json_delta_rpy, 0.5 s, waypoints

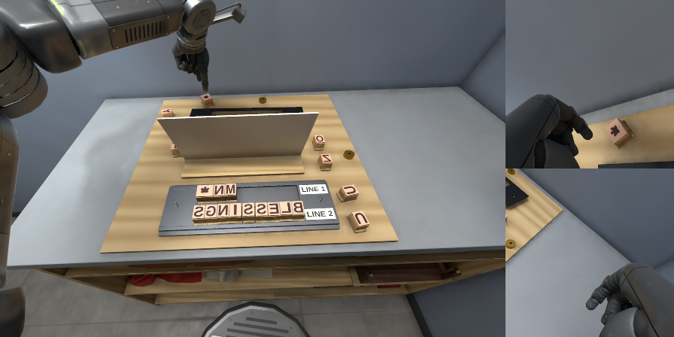R 388 -402 1107, 0 0 -100, 99 17 0, 25, tips 15 19 124, 15 75 125, 7 43 74, -10 40 66, -22 39 59. L 686 224 979, -2 3 -100, -85 -53 1, 30, tips 15 -16 124, 15 -77 125, 6 -43 74, -10 -40 66, -22 -39 60. Base. Head 7 42. Camera 149 8 1271, 63 9 -78, 12 -99 -2

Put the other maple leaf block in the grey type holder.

{"right": {"position": {"x": 0.1, "y": 0.0, "z": -0.3}, "rotation": {"roll": 0.1, "pitch": 0.0, "yaw": 0.0}, "thumb": {"thumb_x": 0.1, "thumb_y": -0.2, "thumb_z": 0.0}, "index": {"index_x": -0.2, "index_y": -0.7, "index_z": 0.0}, "middle": {"middle_x": 0.0, "middle_y": 0.0, "middle_z": 0.1}, "little": {"little_x": 0.3, "little_y": 0.0, "little_z": 0.1}}, "left": {"position": {"x": 47.8, "y": 20.6, "z": -46.3}, "rotation": {"roll": -1.3, "pitch": -1.6, "yaw": 2.8}, "thumb": {"thumb_x": 0.1, "thumb_y": 0.5, "thumb_z": 0.0}, "middle": {"middle_x": 0.0, "middle_y": 0.0, "middle_z": 0.1}, "ring": {"ring_x": 0.0, "ring_y": 0.0, "ring_z": 0.1}, "little": {"little_x": 0.3, "little_y": 0.0, "little_z": 0.0}}, "base": {"forward": 0.0, "left": -0.1, "turn_left": 0.0}}
